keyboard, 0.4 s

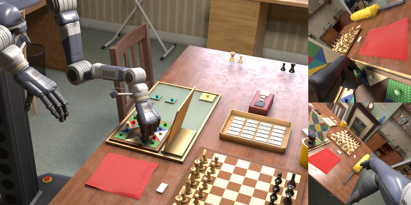R -294 662 1070, 0 100 0, 97 0 -25, 96, tips 15 -12 123, 21 106 124, 4 106 125, -13 107 122, -28 104 102. L -15 981 1406, 2 100 -1, -47 1 88, 1, tips 15 -34 125, 16 -57 126, 6 -45 66, -10 -41 58, -22 -41 53. Base. Camera 1024, 1 51 86, 100 -2 0

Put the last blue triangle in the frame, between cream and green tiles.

L> f1 z2 thumb 0 10 2 index -2 -12 3
